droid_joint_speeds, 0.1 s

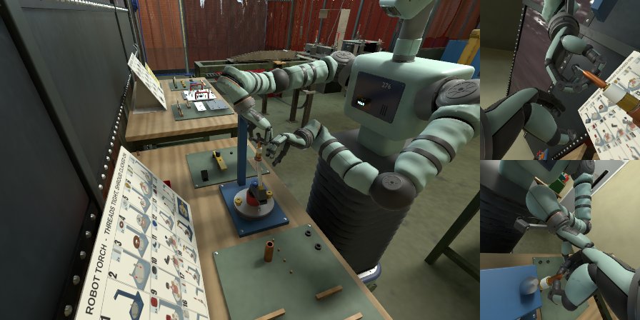R joints 85 17 -45 47 143 -123 -39, 522 15 285, 2 -1 -100, -63 78 -2, 1, tips 15 28 91, 16 48 92, 5 37 62. L joints 56 26 -67 112 24 -152 144, 515 98 283, 75 37 -55, -49 -25 -84, 35, tips 13 -16 105, 20 -63 105, 5 -63 105. Torso joints 285. Base. Camera 781 569 624, -28 -79 -55, -95 32 1

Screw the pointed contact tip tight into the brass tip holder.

[-0.30, 0.37, 0.02, 0.87, -0.59, 0.91, 0.70, 1.00, 0.000, 0.019, -0.009, -0.001, 0.004, -0.021, 0.000, 0.000, 0.000, 0.00, -0.01, 0.00, -0.01, 0.00, 0.00, 0.00, 0.57, 0.000, 0.000, 0.000, 0.000, 0.000, 0.000, 0.000, 0.000, 0.000, 0.000, 0.000, 0.000, 0.00]
